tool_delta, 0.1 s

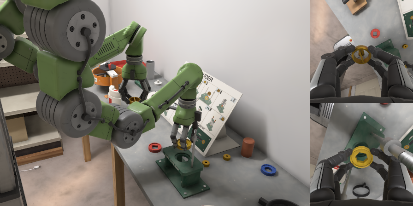R 117 605 869, 0 100 -1, 51 1 86, 39, tips 19 -27 146, 18 28 146, -18 28 146, -18 -27 146. L -67 513 1019, 0 100 0, 99 0 -12, 27, tips 19 22 146, 18 -22 146, -18 -23 146, -18 23 146. Base. Camera 756, 1 46 89, 100 -2 0

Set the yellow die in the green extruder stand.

R501500534499500500485t500513496i502481494m502481494r502519494 L499500499500500500485t499487496i504518494m504519493r504480493 B500500500
